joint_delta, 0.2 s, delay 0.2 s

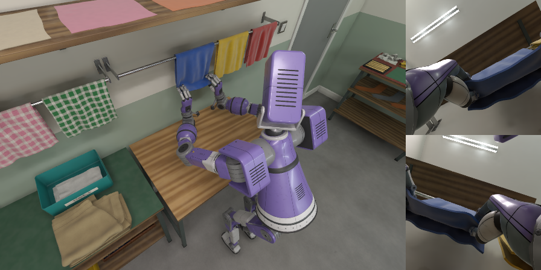R joints 83 22 -66 55 -130 -79 168, 658 -86 373, 74 38 55, -60 0 80, 0, tips 15 48 120, 20 58 126, 5 56 125, -12 51 121. L joints 83 19 -72 59 -110 -87 146, 652 92 373, 80 -5 60, 60 -4 -80, 0, tips 18 -48 121, 21 -60 126, 5 -51 123, -13 -51 122. Torso joints 436. Base. Camera -181 557 1052, 53 -39 -75, -58 -81 2

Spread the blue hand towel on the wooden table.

R442603528744565628399500t505525486i499476489m500490495r500500500 L472598501726565576372500t502474485i499525489m500507497r500500500 B500500500
